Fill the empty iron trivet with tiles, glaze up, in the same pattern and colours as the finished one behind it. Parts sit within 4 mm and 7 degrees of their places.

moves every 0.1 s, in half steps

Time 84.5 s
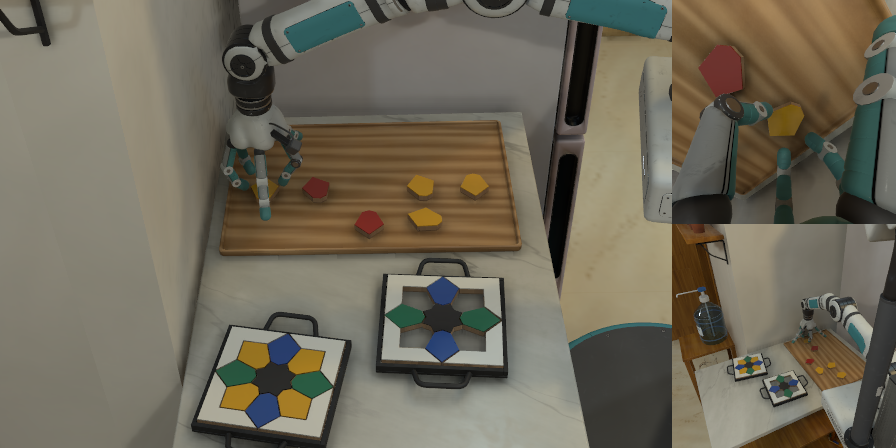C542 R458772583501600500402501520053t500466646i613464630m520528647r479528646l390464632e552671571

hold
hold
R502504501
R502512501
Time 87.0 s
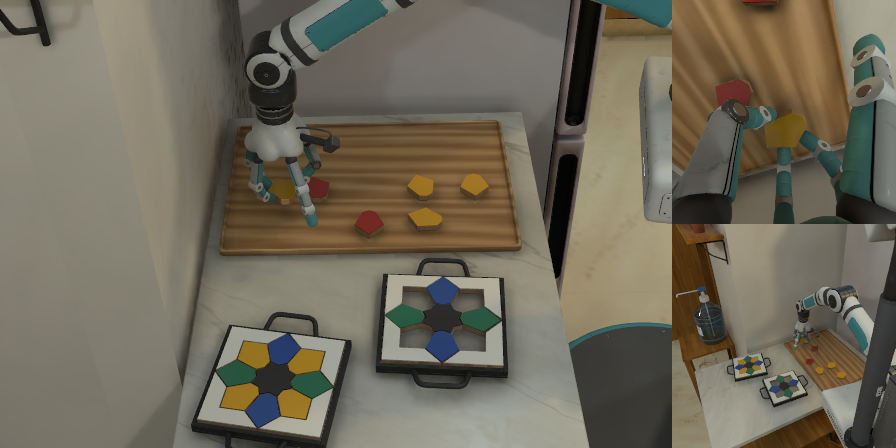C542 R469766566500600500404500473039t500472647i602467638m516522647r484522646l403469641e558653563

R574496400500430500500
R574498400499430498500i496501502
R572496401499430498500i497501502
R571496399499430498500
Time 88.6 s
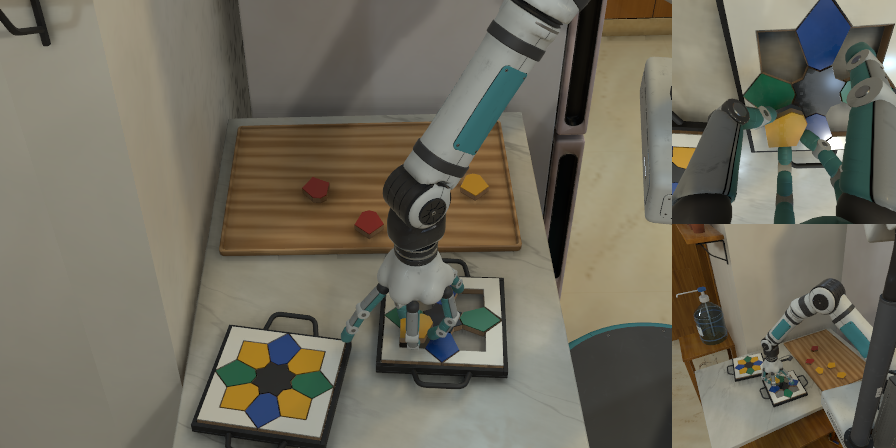C542 R520771494500600501549501413039t500472647i596469642m517522647r485523647l404469642e580633527

hold
hold
R502496499
hold
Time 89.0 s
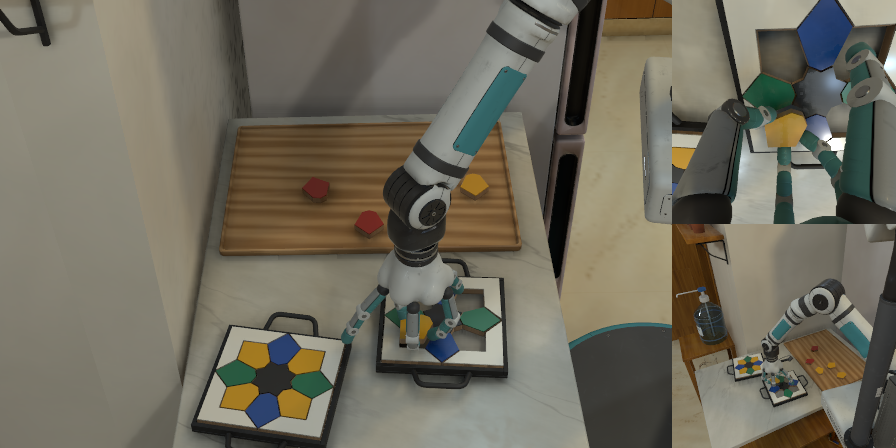C542 R520771494500600500549500413039t500472647i596469642m516522646r484522647l404469642e580633527

hold
hold
R502500501498502501500
R502502501498504501500
R502504501
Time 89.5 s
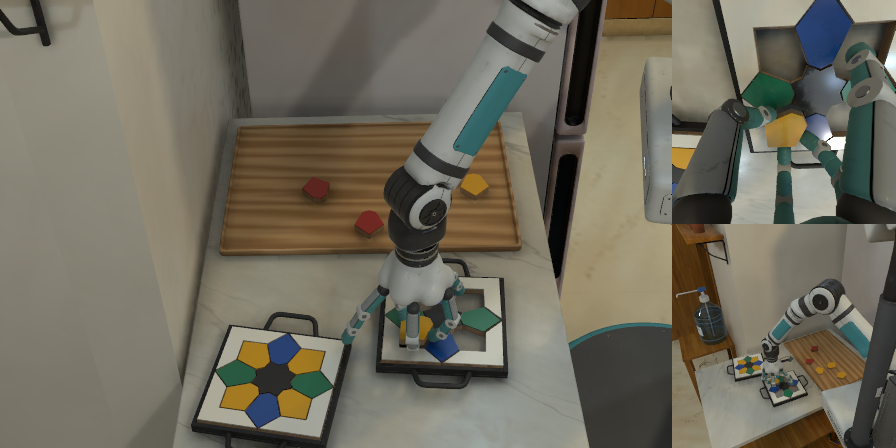C542 R520772493500600500548500412039t500472647i596469642m516522646r484522647l404469642e580633527

R502502501
R502502501
hold
hold
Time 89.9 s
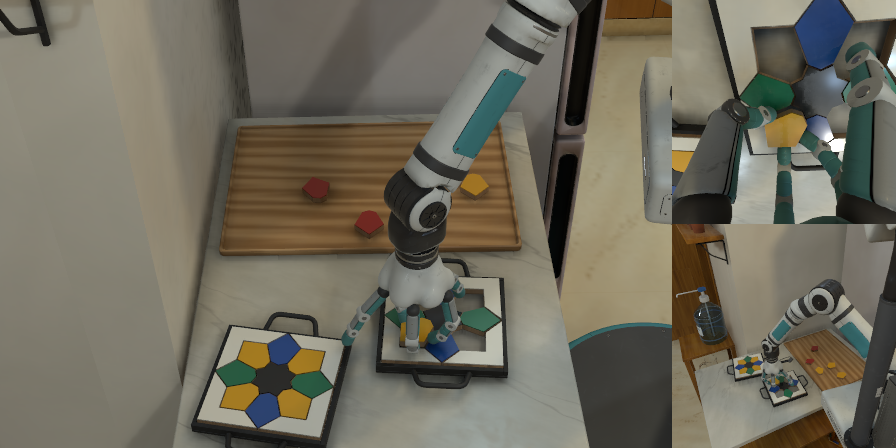C542 R520773493500600500547500412039t500472647i596469642m516522646r484522647l404469642e579634527

hold
R503498503
Rt500504498m497497499r502497499
Rt500501500m499499500r501499500
R501498502t500499500m500501500r500501500
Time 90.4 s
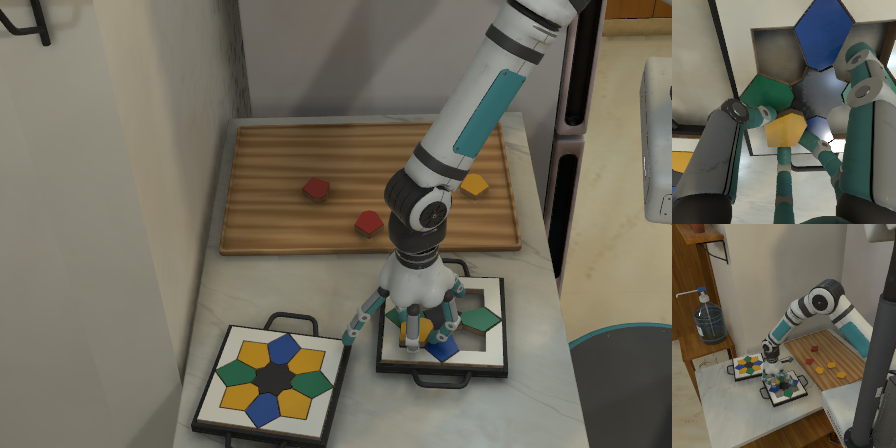C542 R520773494500600500547500412040t500472647i596469642m516522647r484523647l404469642e579634527

hold
Rt500499500m501501500r499501500
Rt500499500
Rt500497500m502502500r498502500
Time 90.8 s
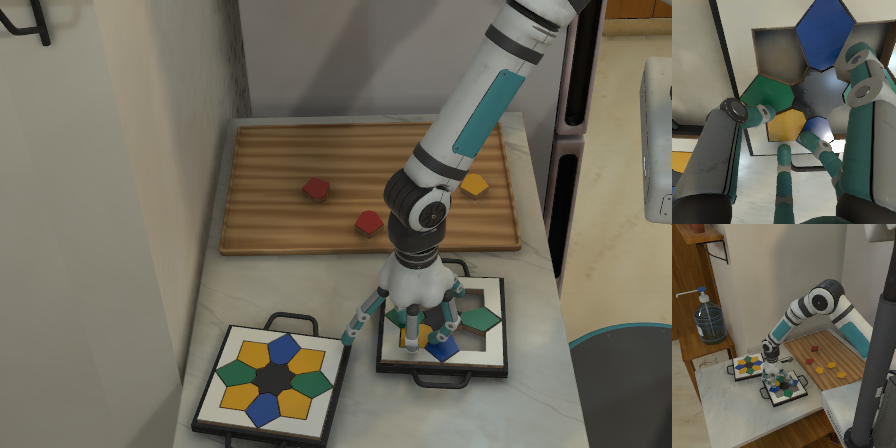C542 R520773494500600500547500412043t500470647i596469642m517523647r483524647l404469642e579634527

Rt500496500i508497495m503504500r497504500l492497495
Ri512496492l488496491
Ri512496491l488496491
Ri510497492l490497492
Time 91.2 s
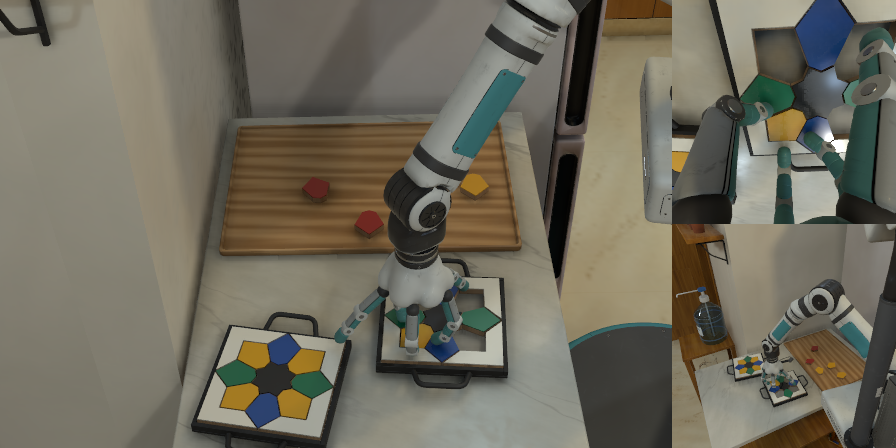C542 R520773494500600500547500412051t500466647i607466635m520527647r480527647l394465634e579634527

Ri507498494l493498494
hold
R502494501l497499498
R503488503i501499499
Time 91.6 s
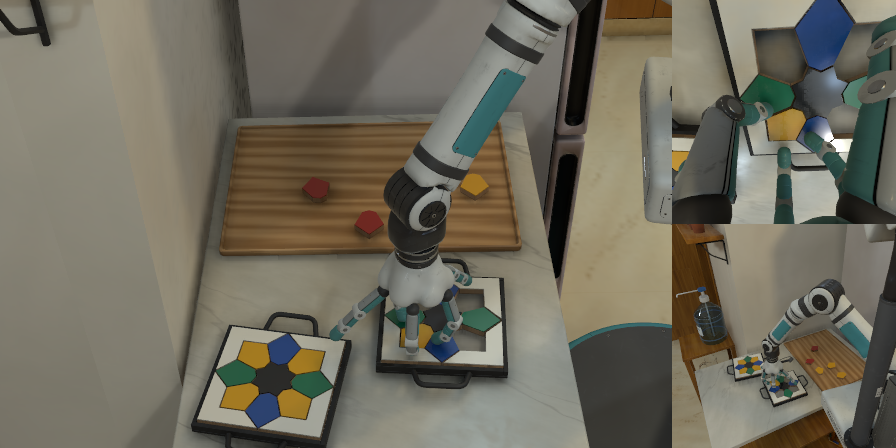C542 R520772494500600500547500412052t500466647i612464630m520527647r480528647l388464629e579634527

R503480510500504500500
R504476522500512500500t500499500m500501500
R507476546500524500500
R510478572500534500500
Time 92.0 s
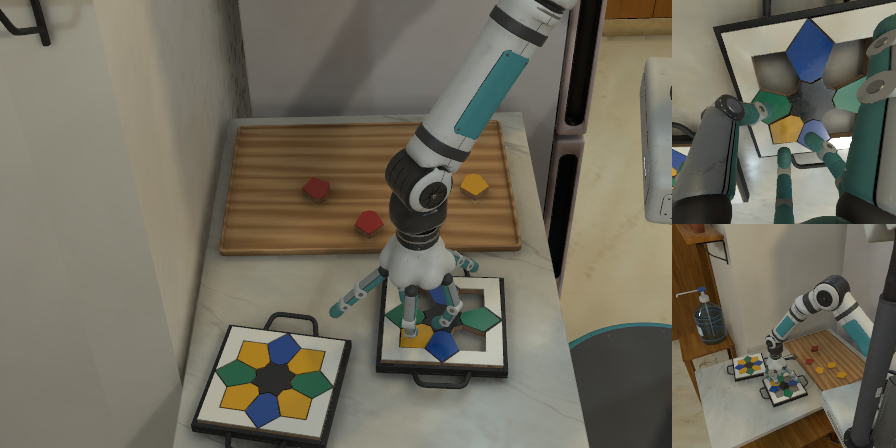C542 R521768500500600500536500407053t500466647i613463629m520528647r480528647l387463629e582630530

R510484597500542500500
R513492613500546500500
R515496618500548500500
R515498620502548499500
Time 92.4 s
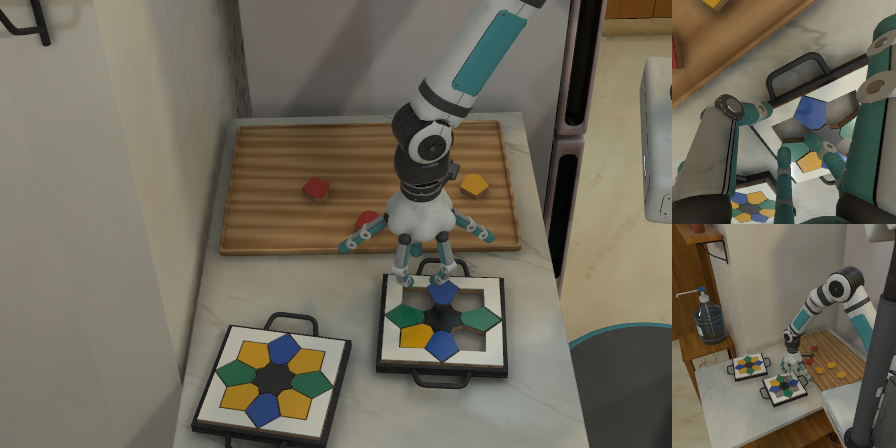C542 R523767524500600499503499400053t500466647i613463629m520528647r480528647l387463629e584624542

R515498620502548499500
R515502620502546499500
R514508617502546499500
R512512609502546499500
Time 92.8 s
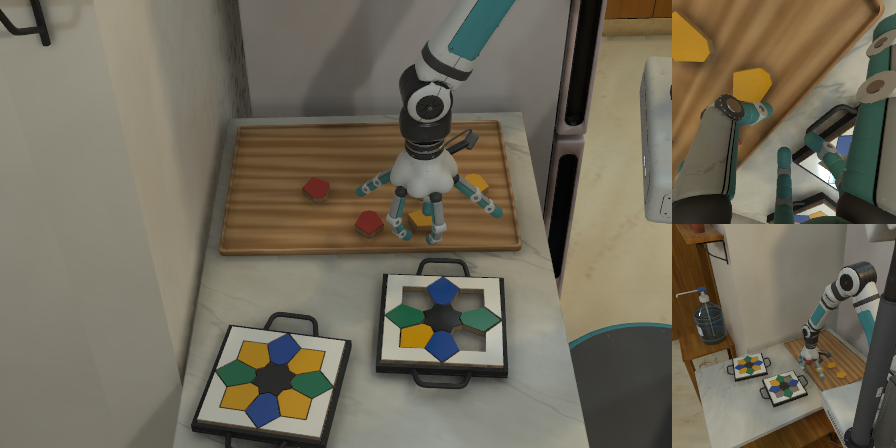C542 R526768549500600500468500405053t500466647i613463629m520528647r480528647l387463629e584622553

R511516590500540500500
R508516566500532500500
R506514538502520499500
R503510518502510501500
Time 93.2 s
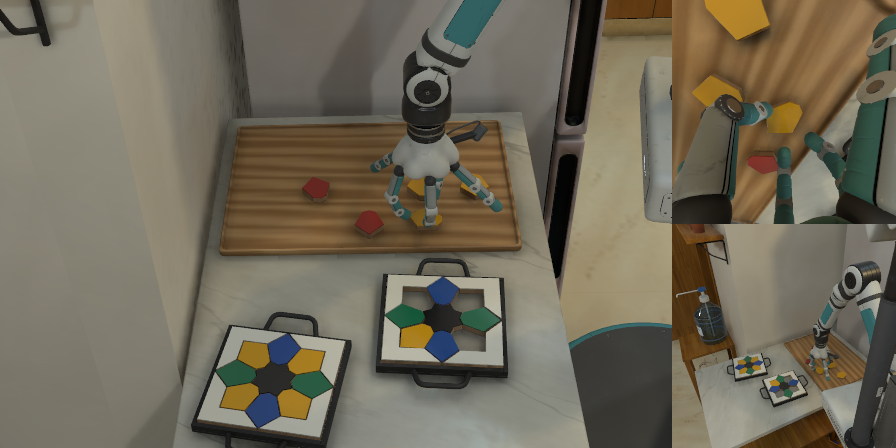C542 R527772561500600500450500414053t500466647i613463629m520528647r480528647l387463629e583623560

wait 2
R502498501500500500500
hold
R502500501
R502504501
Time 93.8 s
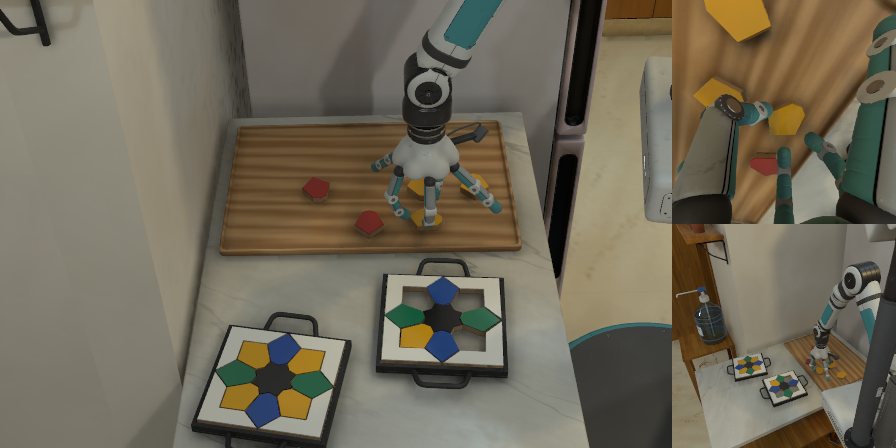C542 R527772561500600500449500414053t500466647i613463629m520528647r480528647l387463629e582623560

R504512501
R502520501
R502522501
R502518501
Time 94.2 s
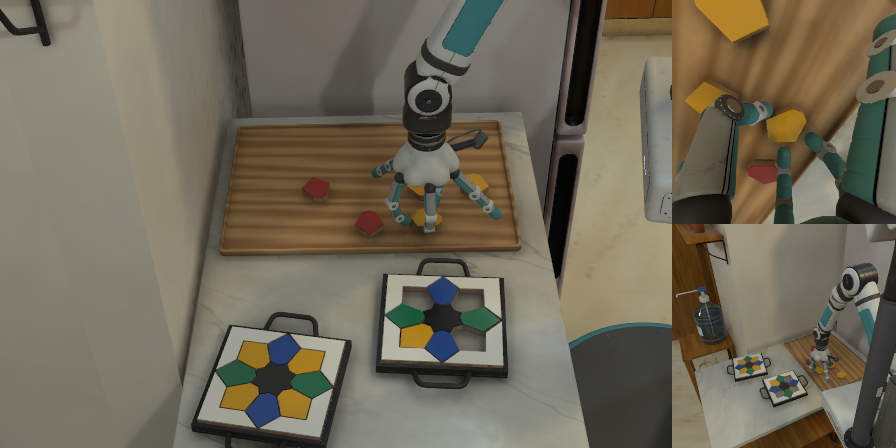C542 R527776561500600500449500414053t500466647i613463629m520528647r480528647l387463629e579626560

R502508499t500503500m499498500r501498500
R502502499t500506500m497495500r503495500
hold
Rt500506500m497495500r503495500
